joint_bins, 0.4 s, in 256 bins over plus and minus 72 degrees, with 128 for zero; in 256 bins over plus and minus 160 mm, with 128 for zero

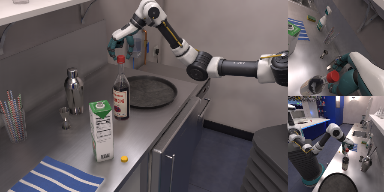R joints 58 53 81 48 -100 -5, 506 -570 304, 6 -1 -100, 100 -7 6, 39, tips 15 20 124, 24 74 126, 6 74 126, -10 40 66, -21 39 60. Torso joints 379. Camera 764 513 746, -28 -83 -49, -95 30 2

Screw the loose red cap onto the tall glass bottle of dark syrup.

152 122 94 136 114 76 103 128 128 128 128 128 128 128 128 128 128 128 128 128 128 128 128
